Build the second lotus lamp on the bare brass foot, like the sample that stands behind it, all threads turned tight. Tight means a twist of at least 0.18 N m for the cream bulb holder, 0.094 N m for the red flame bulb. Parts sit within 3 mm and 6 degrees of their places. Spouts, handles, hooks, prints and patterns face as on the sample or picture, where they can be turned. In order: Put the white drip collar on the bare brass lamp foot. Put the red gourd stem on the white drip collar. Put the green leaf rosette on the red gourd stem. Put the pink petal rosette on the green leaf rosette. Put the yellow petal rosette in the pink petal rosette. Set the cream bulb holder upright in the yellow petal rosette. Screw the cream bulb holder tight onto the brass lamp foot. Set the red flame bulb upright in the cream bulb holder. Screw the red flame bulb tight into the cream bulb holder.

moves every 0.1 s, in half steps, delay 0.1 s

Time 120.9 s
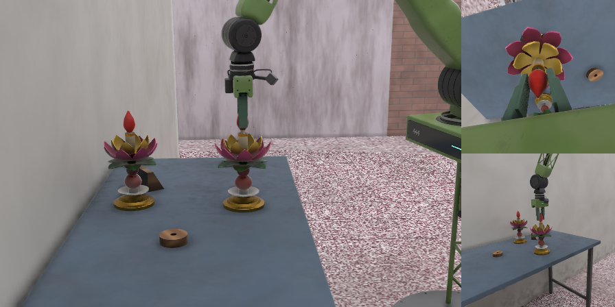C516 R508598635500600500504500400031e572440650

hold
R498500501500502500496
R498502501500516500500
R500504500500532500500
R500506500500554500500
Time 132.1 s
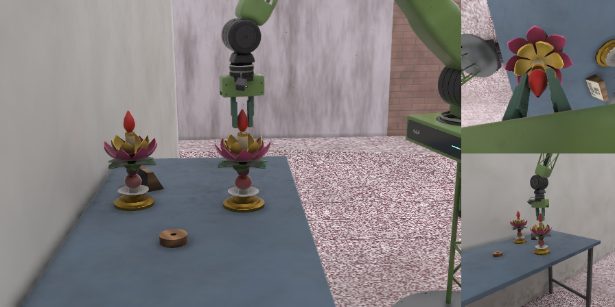C516 R508599635500600500401500486031e571440650

R500506500500580500500
R500506500500580500500
R500506500500580500500
R500506500500580500500
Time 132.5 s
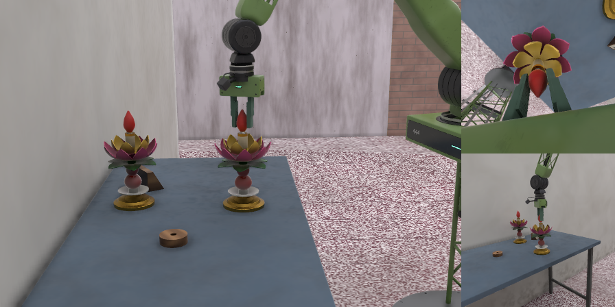C516 R508599635500600500410500544031e571440650

R500506500500578500500
R500506500500578500500
R500506500500580500500
R500506500500580500500
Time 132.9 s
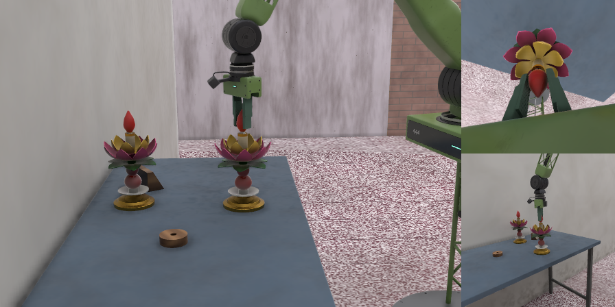C516 R508599635500600500450500587031e571440650

R500506500500580500500
R500506500500580500500
R500506500500578500500
R500506500500578500500
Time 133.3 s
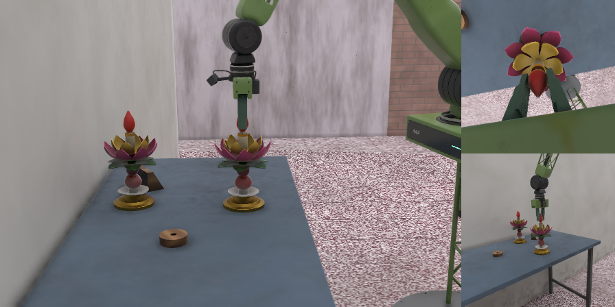C516 R508599635499600500507500600031e571440650

R500506500500580500500
R500506500500580500500
R500506500499580498500
R500506500499580498500
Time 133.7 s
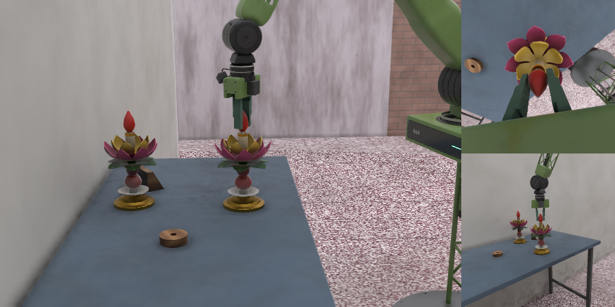C516 R508599635499600500562500579031e571440650

R500506500500580500500
R500506500500578500500
R500506500500578500500
R500506500500580500500
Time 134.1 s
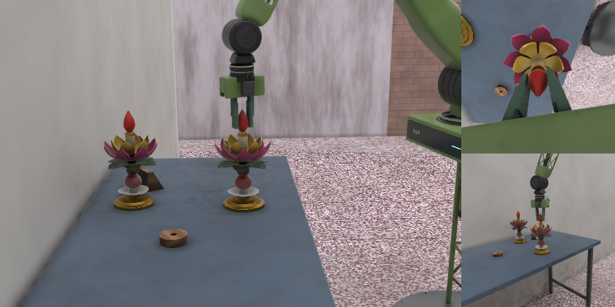C516 R508599635500600500595500531031e571440650

R500506500500580500500
R500506500500580500500
R500506500500580500500
R500506500500580500500
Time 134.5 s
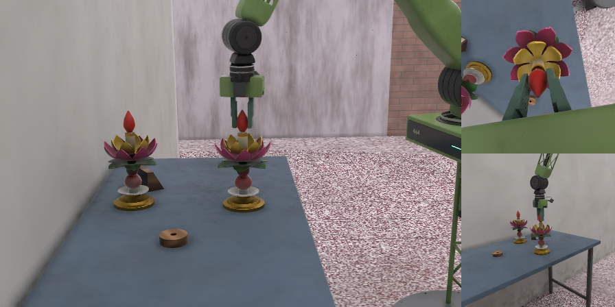C516 R508599635500600500596500472031e571440650

R500506500500580500500
R500506500500578500500
R500504500500576500500
R500502500500560500500
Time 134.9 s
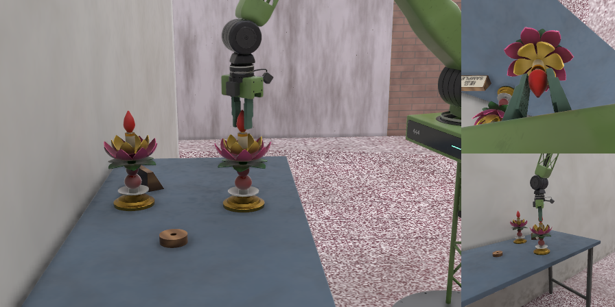C516 R508599635500600500565500424031e571440650

R500500500500540500510
R500500500500522500500
R500500500500512500500
hold
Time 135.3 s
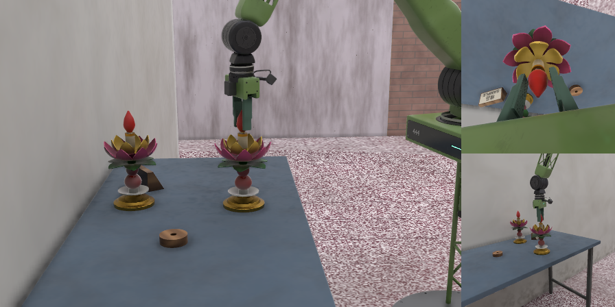C516 R508599635500600500542500409041e571440650

hold
R500500500500466500500
R500500500500434500500
R500500500500424500500
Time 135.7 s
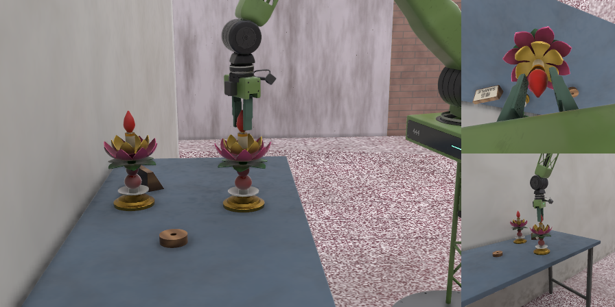C516 R508599635500600500556500417041e571440650

R500500500500422500500
R500500500500422500500
R500500500500422500500
R500500500500422500500
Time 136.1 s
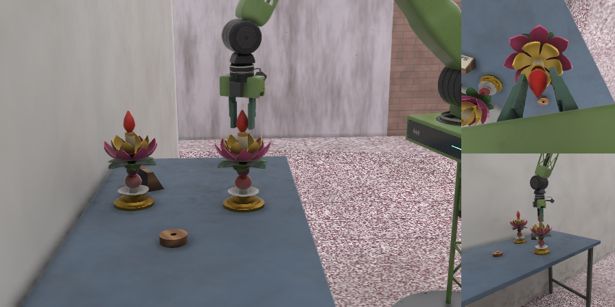C516 R508599635500600500592500462041e571440650

R500500500500422500500
R500500500500424500500
R500500500500424500500
R500500500500422500500
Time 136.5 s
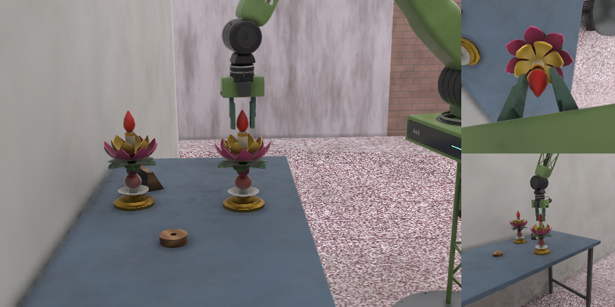C516 R508599635500600500598500519041e571440650

R500500500500422500500
R500500500500422500500
R500500500500422500500
R500500500500424500500
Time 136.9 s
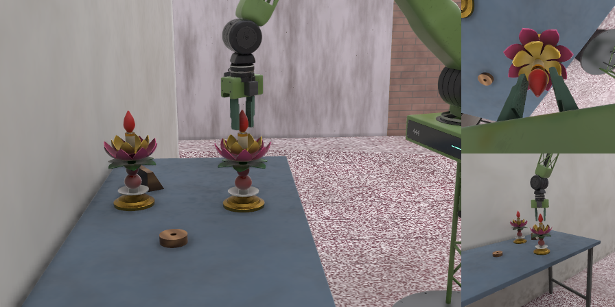C516 R508599635500600500571500571041e571440650

R500502500500424500500
R500502500500422500500
R500500500500422500500
R500498500500422500500
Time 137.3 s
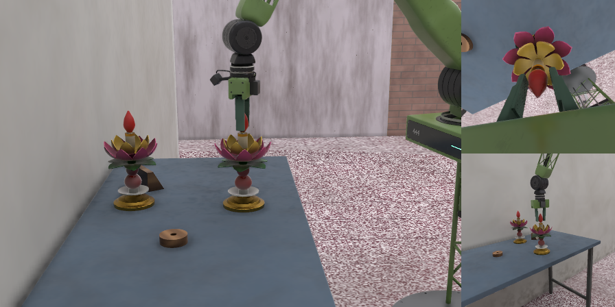C516 R508600635500600500520500598041e571440650

R500500500500422500500
R500500500500422500500
R500500500500424500500
R500500500500424500500
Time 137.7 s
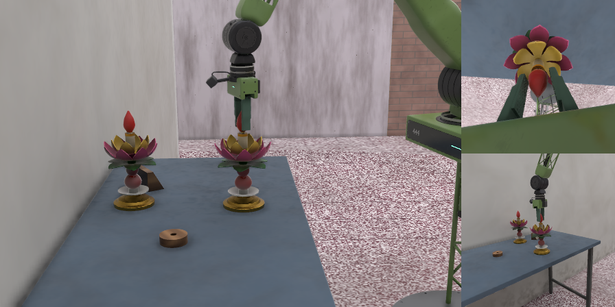C516 R508599635500600499462500592041e571440650

R500500500500422500500
R500500500500422500500
R500500500500422500500
R500500500500422500500
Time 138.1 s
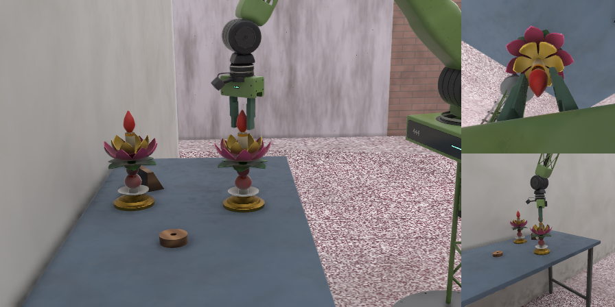C516 R508599635500600499417500556041e571440650

R500500500500422500500
R500500500500422500500
R500500500500424500500
R500500500500424500500
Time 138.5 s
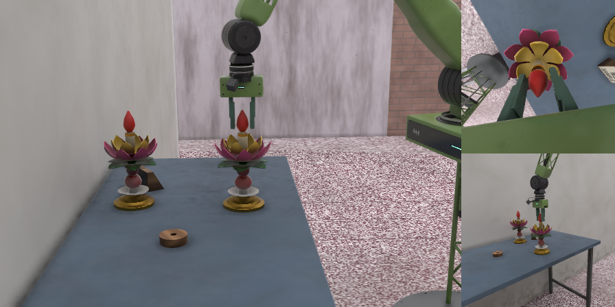C516 R508599635500600499400500500041e571440650

R500500500500422500500
R500502500500422500500
R500500500500422500500
R500500500500422500500
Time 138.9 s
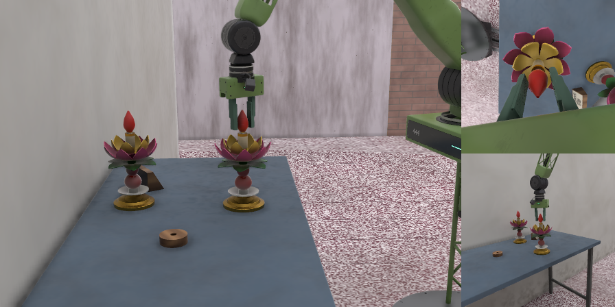C516 R508600635501600500416501445041e571441650

R500500500500422500500
R500500500500424500500
R500500500500424500500
R500500500498422501500
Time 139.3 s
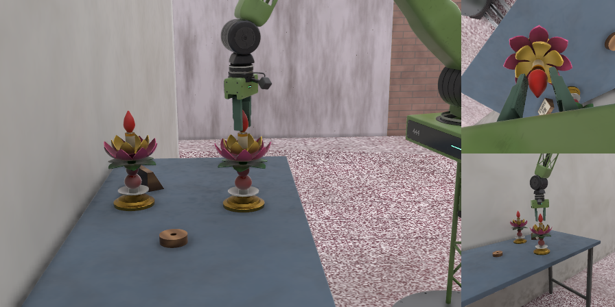C516 R508599635501600500461501408041e571441650

R500500500498426501486
R500500500500452500500
R500500500500480500500
R500500500500494500500
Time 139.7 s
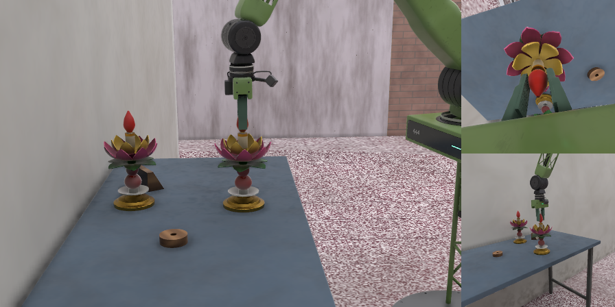C516 R508599635500600500504500400031e571441650

hold
R500500500500500500495
hold
hold
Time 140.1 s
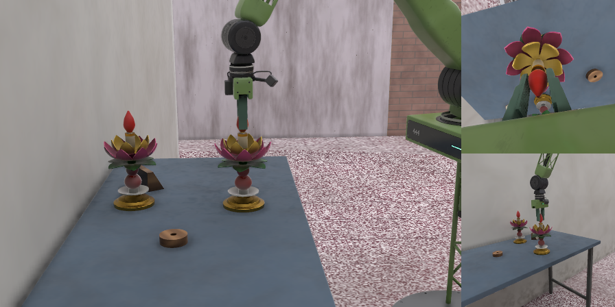C516 R508600635500600500505500400031e571440650

hold
R500502500500516500500
R500504500500534500500
R500506500500554500500
R500506500500568500500
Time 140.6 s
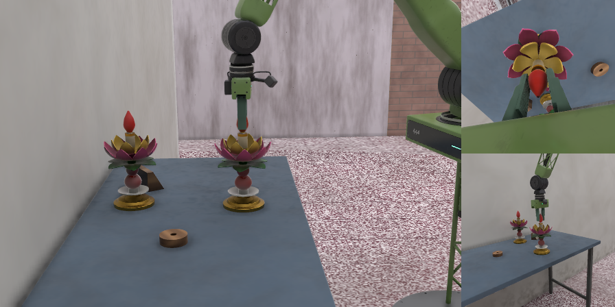C516 R508600635500600500488500401031e571441650

R500506500502576499500
R500506500502578499500
R500506500500578500500
R500506500500578500500
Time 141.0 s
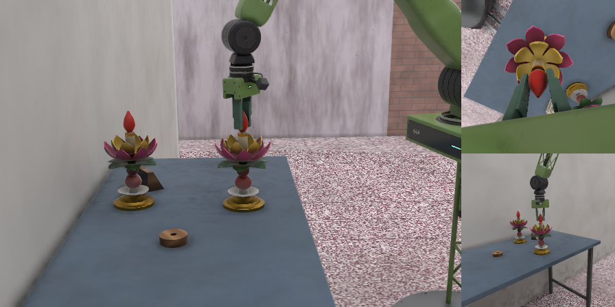C516 R508600635500600500437500422031e571441650

R500506500500576500500
R500506500502576499500
R500506500502578499500
R500506500500578500500
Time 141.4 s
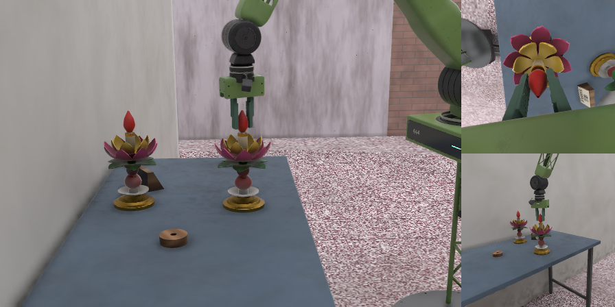C516 R508600635500600500405500469031e571441650

R500506500500578500500
R500506500500578500500
R500506500499578498500
R500506500499576498500
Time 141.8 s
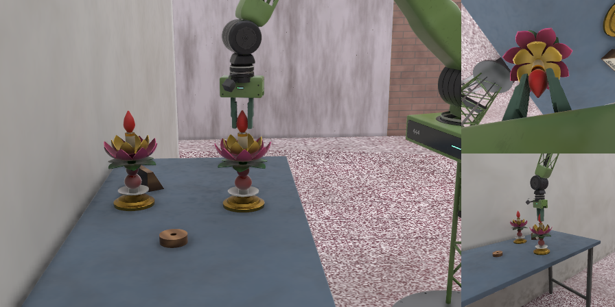C516 R508600635500600500404500527031e571441650

R500506500500576500500
R500506500500578500500
R500506500499578498500
R500506500499578498500
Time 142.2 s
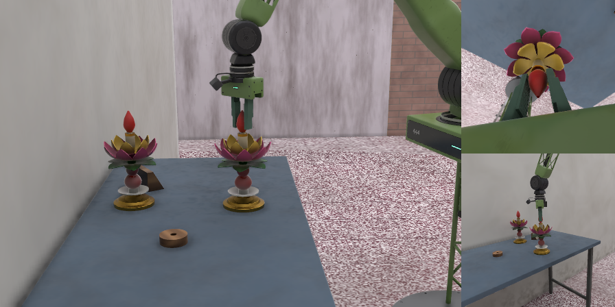C516 R508600635500600500434500575031e571441650

R500508500500578500500
R500510500500578500500
R500512500499578498500
R500512500499578498500
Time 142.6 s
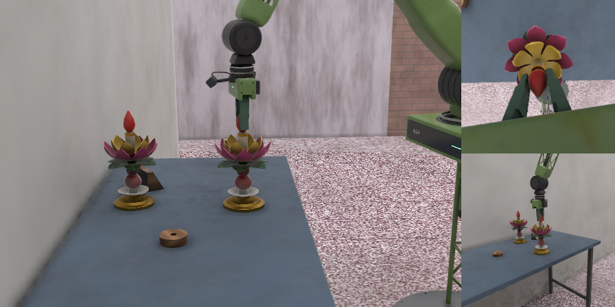C516 R508600635500600500485500599031e571441650

R500514500500576500500
R500516500500576500500
R500516500500578500500
R500516500500578500500
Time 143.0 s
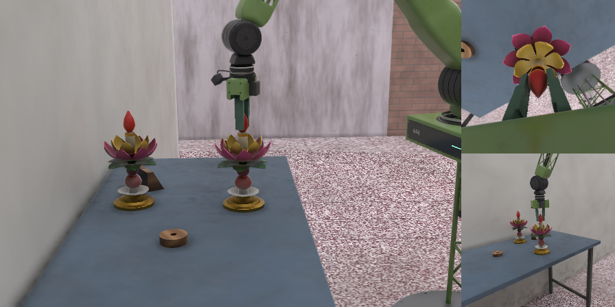C516 R508600635500600500541500591031e570441650

R500516500500578500500
R500516500500578500500
R500516500500578500500
R500516500500576500500
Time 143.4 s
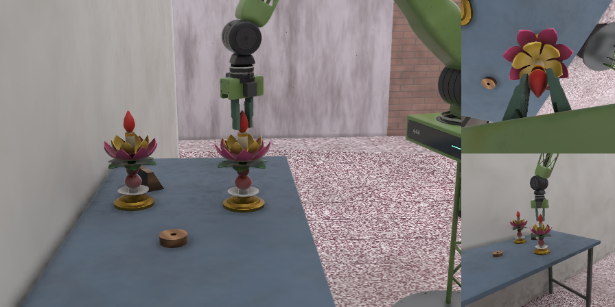C516 R508600635500600500585500553031e570441650

R500516500500576500500
R500516500500578500500
R500516500500578500500
R500516500500572500500
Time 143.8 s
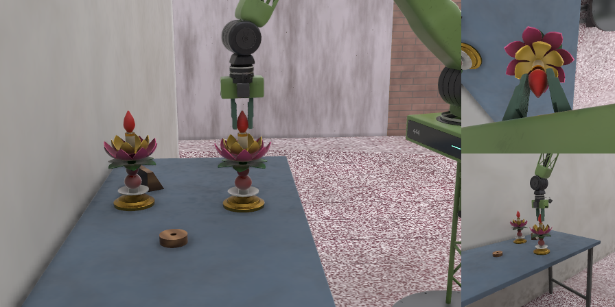C516 R508600635500600500600500499031e570441650

R500516500500548500500
hold
hold
hold
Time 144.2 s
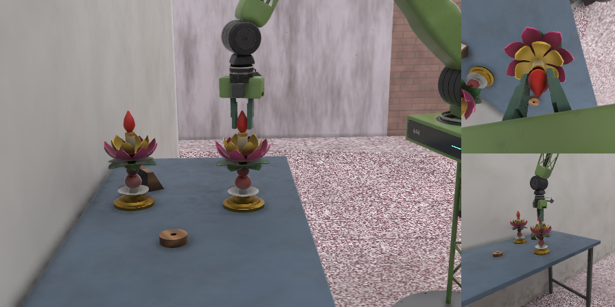C516 R508600635500600500596500472031e570441650

R500508500
R500502500500502500513
R500500500
hold
hold
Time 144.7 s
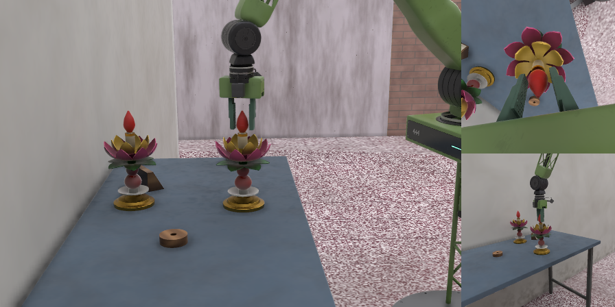C516 R508600635500600500596500472044e571441650

R500498500
R500494500
R500486500
R500474500
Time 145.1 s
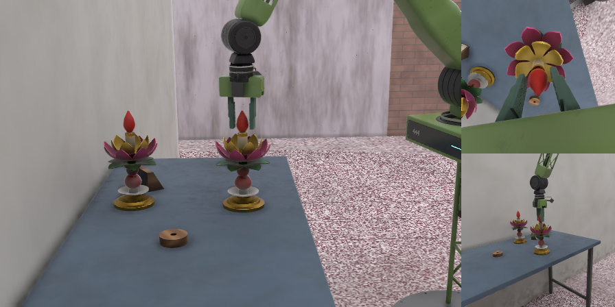C516 R508599635500600500596500471044e571440650

R503462501500500500526
R508452502
R514444504
R525440507
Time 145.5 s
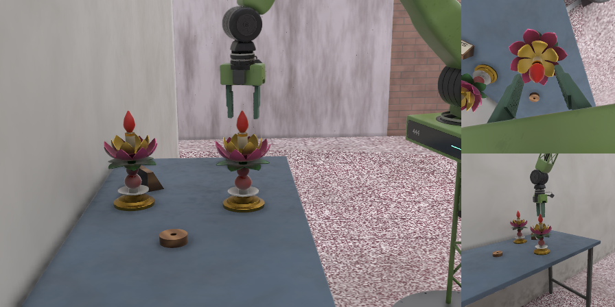C516 R509590636500600500596500471067e577436651

R538444510
R552450514
R560458516500500500500
R560470516
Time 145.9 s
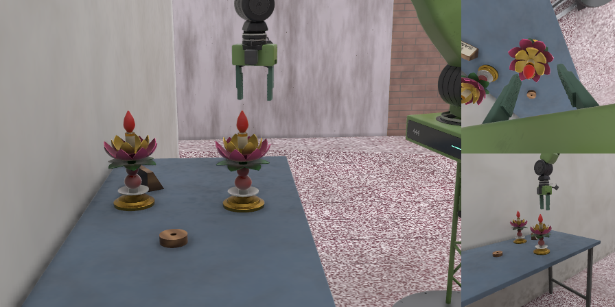C516 R518578638500600500596500471070e589428654

R555480515
R541488511
R527492507
R511496503
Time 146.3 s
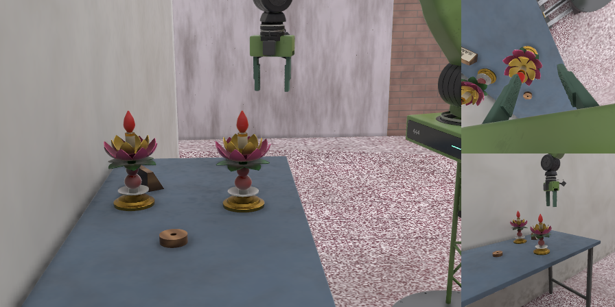C516 R529574641500600500596500471070e600422657

R503500501
hold
hold
hold
